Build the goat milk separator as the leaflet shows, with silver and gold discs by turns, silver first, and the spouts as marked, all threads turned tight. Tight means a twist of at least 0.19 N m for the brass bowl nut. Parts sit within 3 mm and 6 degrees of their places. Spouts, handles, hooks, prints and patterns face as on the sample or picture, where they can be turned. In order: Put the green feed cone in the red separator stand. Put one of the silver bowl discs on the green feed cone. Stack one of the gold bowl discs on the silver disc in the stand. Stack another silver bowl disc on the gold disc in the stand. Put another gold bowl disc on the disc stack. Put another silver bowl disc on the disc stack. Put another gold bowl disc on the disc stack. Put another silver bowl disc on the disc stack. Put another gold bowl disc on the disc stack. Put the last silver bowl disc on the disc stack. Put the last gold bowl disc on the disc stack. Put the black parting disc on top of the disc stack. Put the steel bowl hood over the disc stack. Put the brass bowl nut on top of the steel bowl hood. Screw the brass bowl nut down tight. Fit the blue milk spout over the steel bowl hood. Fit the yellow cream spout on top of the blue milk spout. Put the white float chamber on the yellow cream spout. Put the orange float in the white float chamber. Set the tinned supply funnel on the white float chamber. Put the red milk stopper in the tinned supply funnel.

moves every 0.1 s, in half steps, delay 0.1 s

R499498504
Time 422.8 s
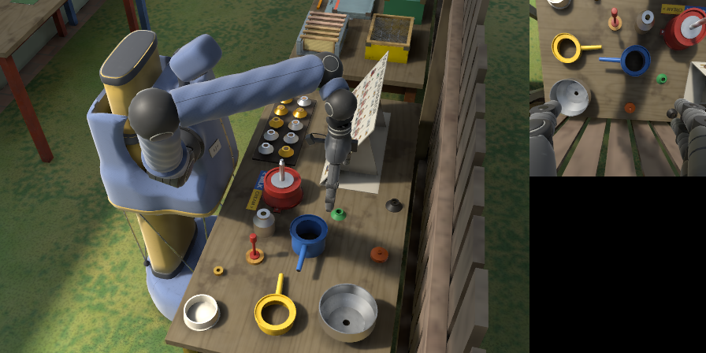C545 R540784521500600501526499597152t500408677i515590678m485590678e431705502

R497496503
R498490501e501496496
R498482501e501488496
R499476504e503482497
R499472504e504476495
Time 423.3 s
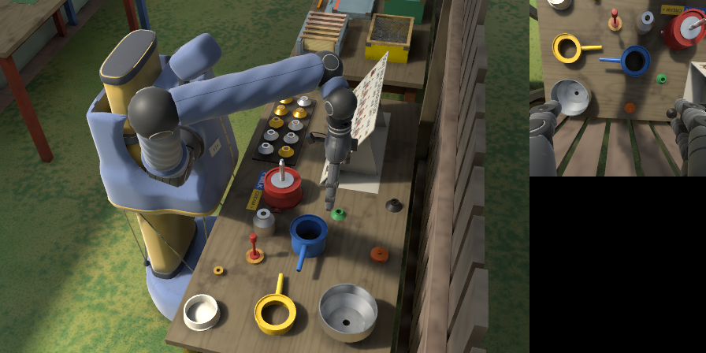C545 R540782521500600501526499597152t500408677i515590678m485590678e431702502

R499464504e504470495
R497458503e501464496
R497452503e500460500
R499446502e501456502
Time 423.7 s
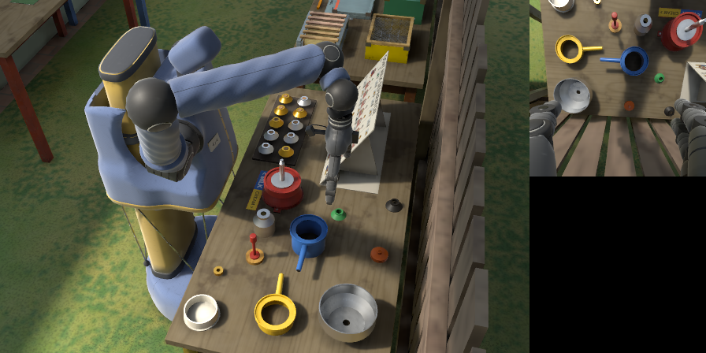C545 R540774521500600501526499597152t500408677i515590678m485590678e430694503

R499446502e504456501
R499450504e502458499
R497454503e501460496
R497456503e502462494
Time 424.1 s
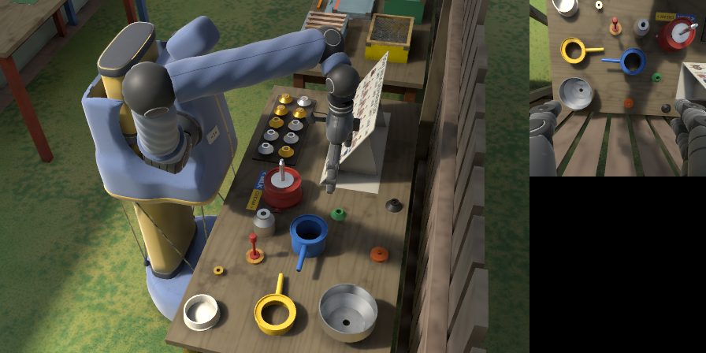C545 R540764522500600501526499597152t500408677i515590678m485590678e430685503

R499456502e504462495
R499454502e503460497
R499456504e501460496
R497454503e501460496
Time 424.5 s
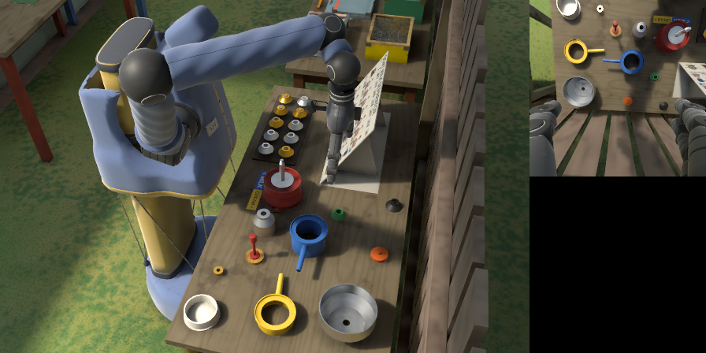C545 R540755521500600501526499597152t500408677i515590678m485590678e430676503

R497456503e502462494
R499454504e503460497
R499456504e503460497
R499456504e504460495
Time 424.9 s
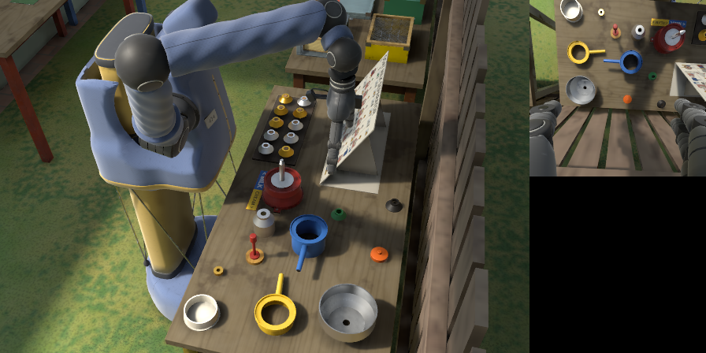C545 R540746521500600501526499597152t500408677i515590678m485590678e430667504

R497452503e502460494
R497452503e501460496
R497454503e501460496
R499458504e504460495
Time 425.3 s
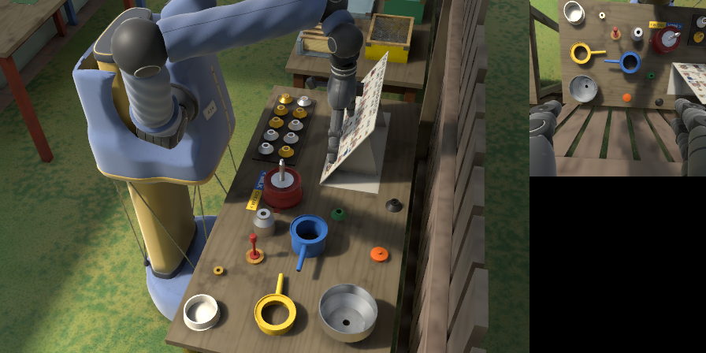C545 R540738521500600501526499597152t500408677i515590678m485590678e430660503

R499454504e503458497
R499454504e503460497
R497454503e501462496
R497456503e502462494
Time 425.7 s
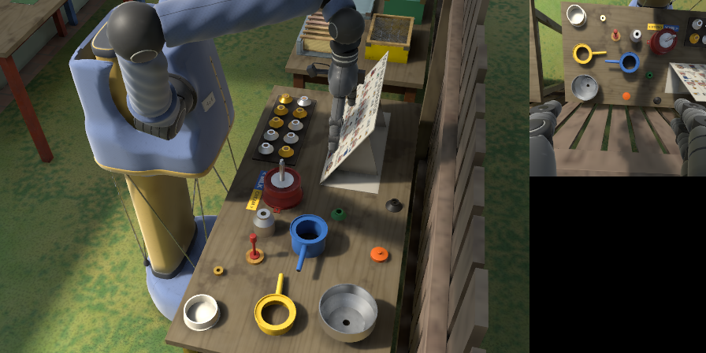C545 R540728522500600501526499597152t500408677i515590678m485590678e430649503

R498452501e503460497
R499454504e503460497
R499456504e504462495
R499454504e503460497
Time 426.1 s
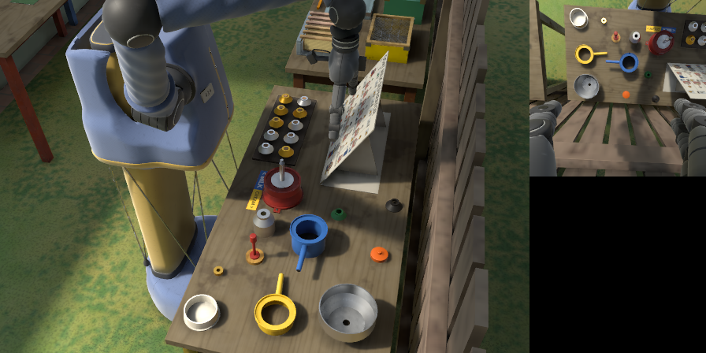C545 R540719521500600501526499597152t500408677i515590678m485590678e431640503

R497456503e502460494
R497456503e502460494
R497454503e502460494
R499452504e502458499
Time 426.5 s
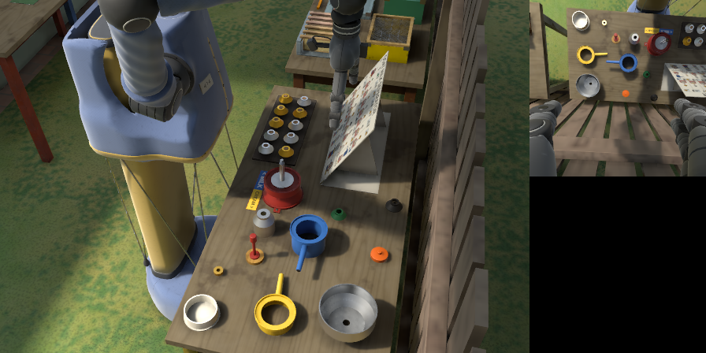C545 R540711521500600501526499597152t500408677i515590678m485590678e430631503

R499452504e503458497
R499454504e504460495
R497454503e502460494
R497452503e501458496
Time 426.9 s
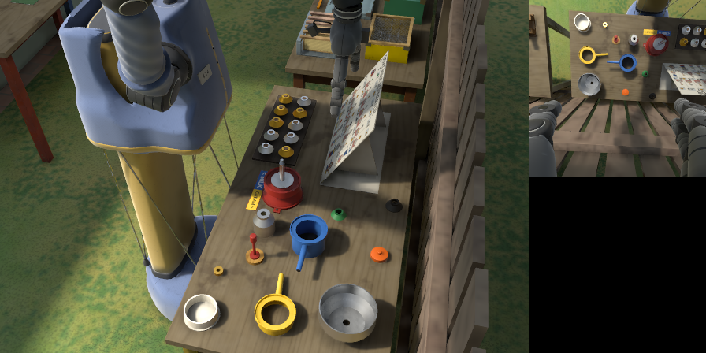C545 R540701521500600501526499597152t500408677i515590678m485590678e430622503

R497452503e501458496
R498454506e503460497
R498454506e503460497
R499456504e504462495
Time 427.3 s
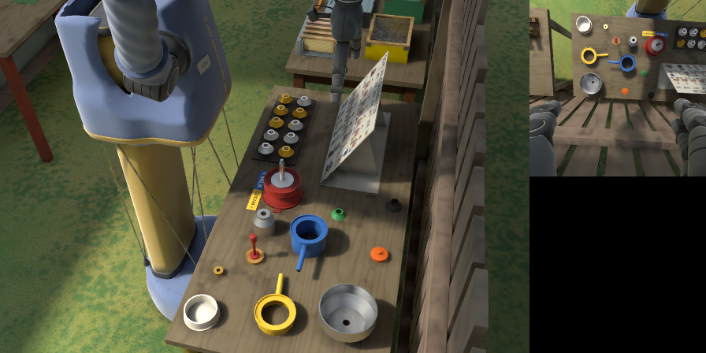C545 R540692521500600501526499597152t500408677i515590678m485590678e430613503

R497462503e503464490
R497470503e504470486
R497476503e503478490
R497482503e502488494
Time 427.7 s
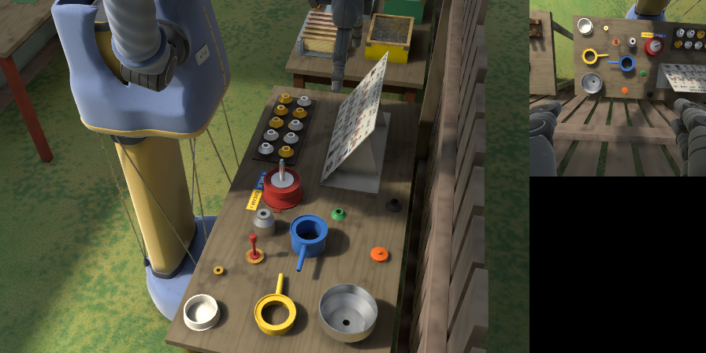C545 R540685521500600501526499597152t500408677i515590678m485590678e431606502

hold
hold
hold
hold
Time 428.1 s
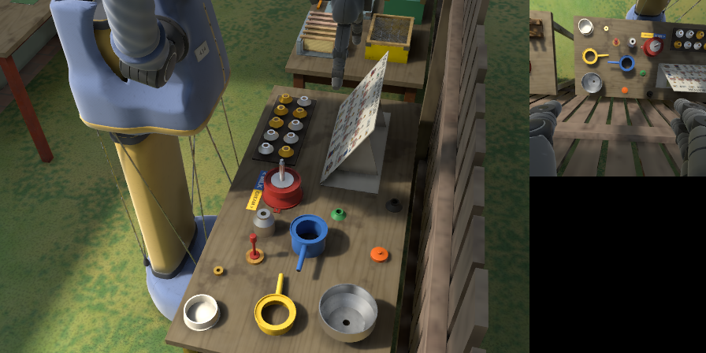C545 R540684521500600501526499597152t500408677i515590678m485590678e430605502

R499494504
R499484504e503490497
R497468503e503472497
R496450505e501458498
R496442505e501454502
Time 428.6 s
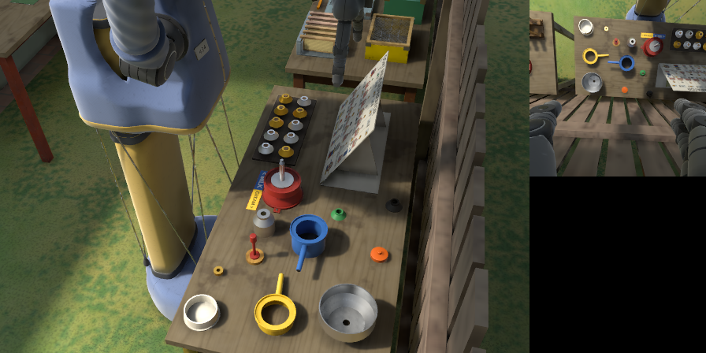C545 R540680521500600501526499597152t500408677i515590678m485590678e430599503

R499444504e503456503
R499452504e504460499
R499458504e504462495
R497464503e503464488
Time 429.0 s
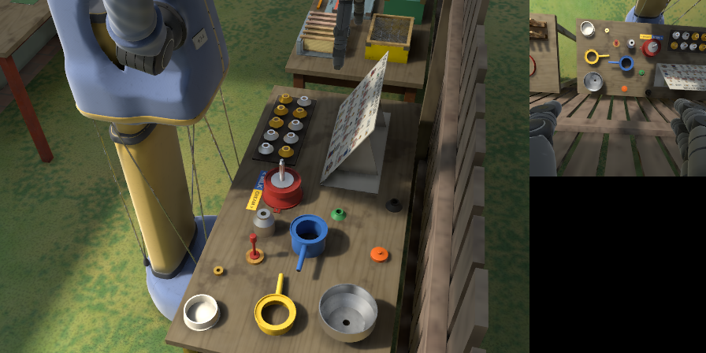C545 R540669521500600501526499597152t500408677i515590678m485590678e430590503

R497478503e502476486
Re503492488
hold
hold
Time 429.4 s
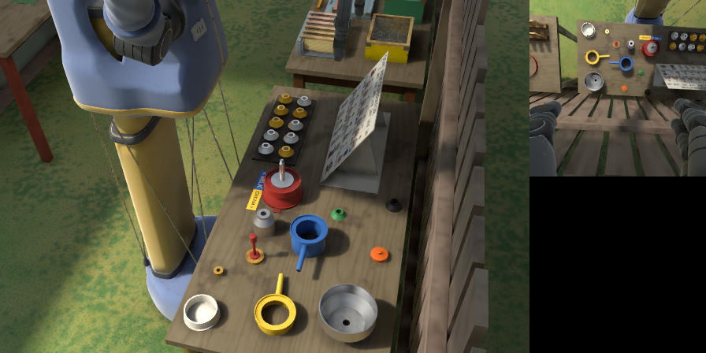C545 R540666521500600501526499597152t500408677i515590678m485590678e431587502

hold
hold
R497496503
R497498497
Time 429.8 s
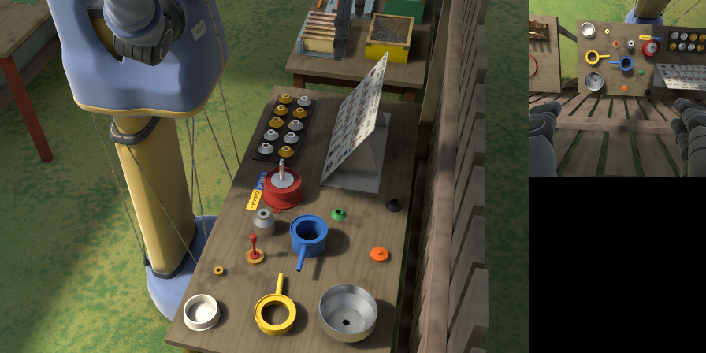C545 R540666521500600501526499597152t500408677i515590678m485590678e431587502

R494502490498502499500
R491506481
R487508473498502499500
R484512467499504498500
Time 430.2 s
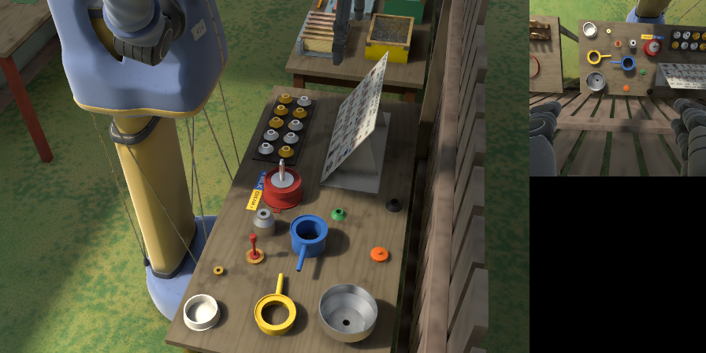C545 R539667518500600500527500596152t500408677i515590678m485590678e430587501

R482516460499506498500
R478522451496506499500
R474526443496506499500
R473530439496506499500
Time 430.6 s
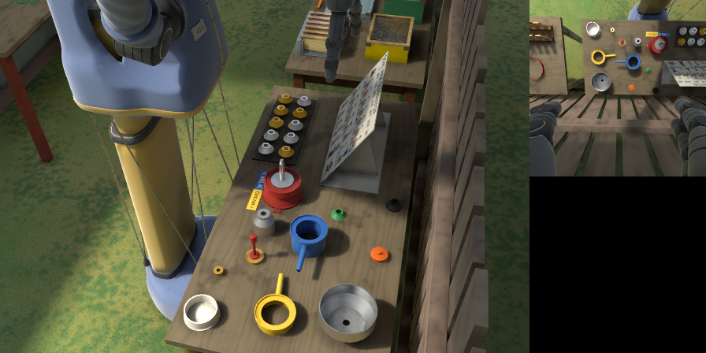C545 R535672508501600498530501595152t500408677i515590678m485590678e425590496

R468536435496506499500
R465542432496506499500
R461548429496508499500
R458554426496508499500
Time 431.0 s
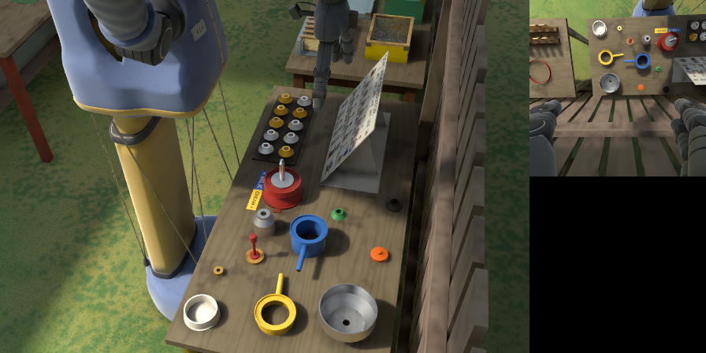C545 R529680493502600497535502594152t500408677i515590678m485590678e418596488

R454558425496508499500
R453566429496506499500
R450572432496506501500
R450578434496506501500
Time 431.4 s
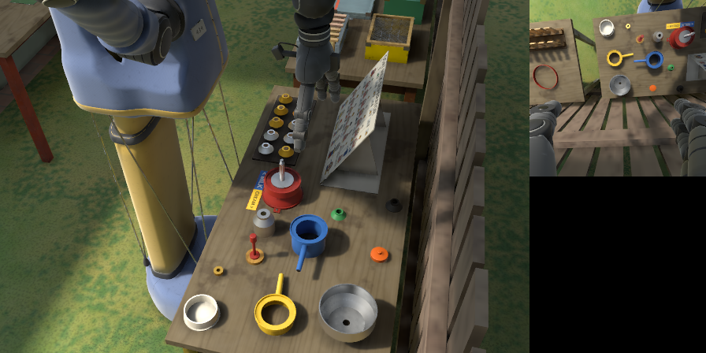C545 R520694477503600495539504592152t500408677i515590678m485590678e409606478

R449584438498506501500e460560456
R447588444498506501500
R445594450497504503500
R448598457
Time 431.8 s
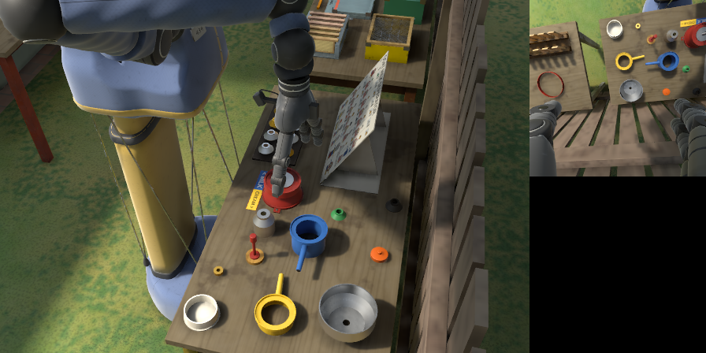C545 R509713464501600494543505590152t500408677i515590678m485590678e400618469

R449604465498502501500
R451606474499502502500
R451608480
R456608488499500502500
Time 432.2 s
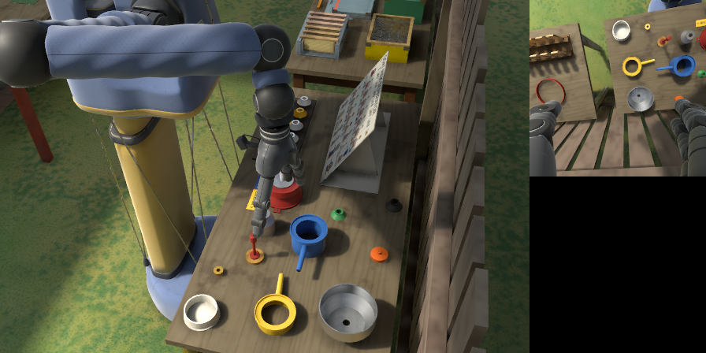C545 R499735456500600494544506589152t500408677i515590678m485590678e392634460

R457608497499498504500
R461606506e480590466
R465604515501496502500e480596468
R469602521502496501500e481594472
